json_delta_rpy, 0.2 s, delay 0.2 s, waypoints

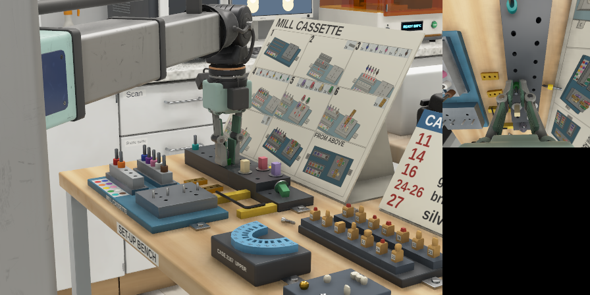R 548 -661 46, 0 0 -100, -1 -100 0, 12. Camera -529 -24 390, 84 -49 -25, -50 -86 -1

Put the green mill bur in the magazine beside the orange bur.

{"arm": {"position": {"x": 0.0, "y": 0.0, "z": 30.0}, "rotation": {"roll": -0.1, "pitch": 0.2, "yaw": 0.0}, "grip": 0.09}}
